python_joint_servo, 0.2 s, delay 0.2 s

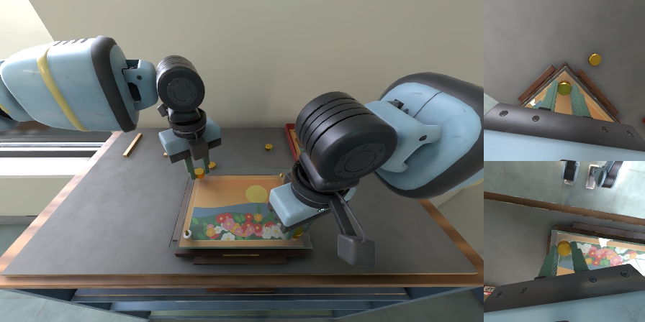R joints 128 32 -83 128 100 -96 -105, 365 -101 81, 1 -1 -100, -38 92 -1, 25. L joints 139 27 -101 98 104 -87 103, 510 105 81, 0 3 -100, 56 -83 -2, 25. Torso joints 330. Base. Head 0 44. Camera 220 0 394, 72 0 -69, 0 -100 0
right.servo_j([2.236, 0.564, -1.442, 2.242, 1.750, -1.674, -1.840])
right.gripper.move(0.025)
left.servo_j([2.428, 0.471, -1.755, 1.719, 1.813, -1.510, 1.805])
left.gripper.move(0.025)
torso.move(0.330)
base.move(0.000, 0.000, 0.000)
head.move(-0.001, 0.768)

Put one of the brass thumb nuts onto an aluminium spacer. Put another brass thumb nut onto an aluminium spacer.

right.servo_j([2.290, 0.569, -1.501, 2.250, 1.763, -1.621, -0.891])
right.gripper.move(0.015)
left.servo_j([2.366, 0.479, -1.682, 1.719, 1.770, -1.557, 0.863])
left.gripper.move(0.015)
torso.move(0.331)
head.move(-0.003, 0.768)
